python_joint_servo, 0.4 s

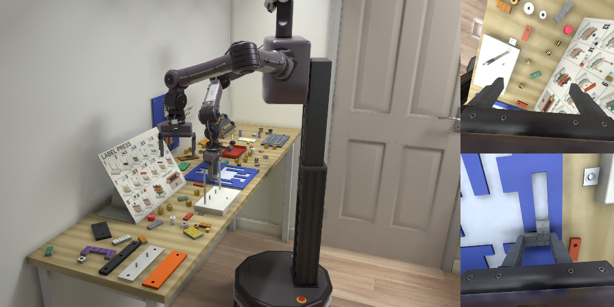R joints 68 -9 -112 70 -65 -15 11, 360 105 33, 1 0 -100, 34 94 0, 41. L joints 117 61 -132 97 -70 10 34, 474 375 232, 0 0 -100, 100 0 0, 110. Torso joints 900. Base. Camera 224 1854 766, 3 -94 -34, -100 -3 1
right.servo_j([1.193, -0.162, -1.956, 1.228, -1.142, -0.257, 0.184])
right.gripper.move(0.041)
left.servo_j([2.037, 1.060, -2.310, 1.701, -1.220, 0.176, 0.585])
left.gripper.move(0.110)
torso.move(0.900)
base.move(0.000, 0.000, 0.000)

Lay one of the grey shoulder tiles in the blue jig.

right.servo_j([1.181, -0.170, -1.965, 1.203, -1.131, -0.254, 0.170])
right.gripper.move(0.033)
